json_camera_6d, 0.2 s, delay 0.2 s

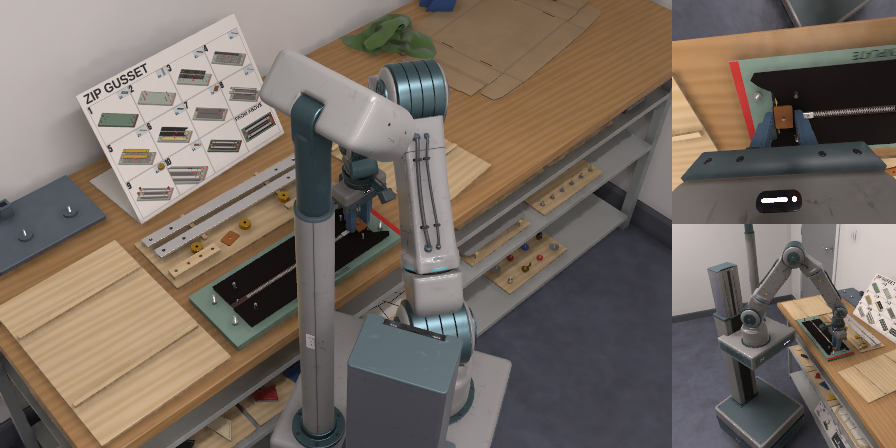R 46 -6 1869, 0 69 73, -75 48 -45, 30. Base. Camera 1379, 0 -69 -72
{"arm": {"position": [0.046, -0.006, 1.869], "rotation": [0.661, 0.548, -0.513, -0.750, 0.480, -0.454], "gripper": 0.030}, "base": [0.000, 0.000, 0.000]}

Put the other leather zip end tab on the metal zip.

{"arm": {"position": [0.038, -0.024, 1.848], "rotation": [0.634, 0.564, -0.529, -0.773, 0.461, -0.436], "gripper": 0.030}, "base": [0.000, 0.000, 0.000]}
